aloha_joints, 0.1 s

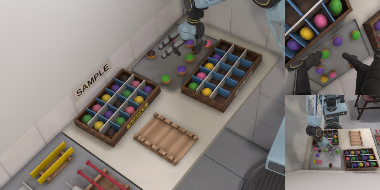R joints 9 26 -13 107 22 45 -77, 683 -171 109, 14 13 -98, 74 65 19, 64, tips 0 -45 176, 30 124 157, 0 42 178, -30 124 157. Torso joints 438. Base. Camera 39 1065 1508, 39 -51 -77, -87 -48 -13
[0.158, 0.450, -0.227, 1.873, 0.386, 0.782, -1.347, 0.42, 0.000, -0.045, 0.176, 0.030, 0.124, 0.157, 0.000, 0.042, 0.178, -0.030, 0.124, 0.157, 0.438, 0.000, 0.000, 0.000]

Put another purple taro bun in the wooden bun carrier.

[0.181, 0.525, -0.271, 1.748, 0.360, 0.860, -1.391, 0.42, 0.000, -0.044, 0.176, 0.030, 0.124, 0.157, 0.000, 0.042, 0.178, -0.030, 0.124, 0.157, 0.437, 0.000, 0.000, 0.000]
